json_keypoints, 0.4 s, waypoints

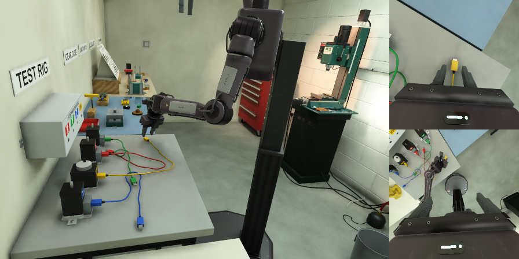R 375 24 644, 0 0 -100, 0 -100 0, 110. L 514 107 48, 36 -23 -90, -55 -84 0, 38. Base. Camera -16 1173 559, 23 -90 -37, -95 -28 8
{"right": {"points": [375.4, 23.7, 763.9, 375.1, 88.5, 643.8, 375.2, -41.5, 644.0]}, "left": {"points": [470.5, 134.2, 157.0, 497.9, 82.4, 48.4, 529.4, 130.7, 48.6]}, "base": [0.0, 0.0, 0.000]}

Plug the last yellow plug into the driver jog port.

{"right": {"points": [375.8, 23.2, 763.7, 375.6, 88.1, 643.7, 375.7, -41.9, 643.8]}, "left": {"points": [479.8, 126.6, 125.7, 505.5, 75.3, 16.5, 537.6, 123.4, 16.7]}, "base": [-0.2, -0.1, 0.000]}
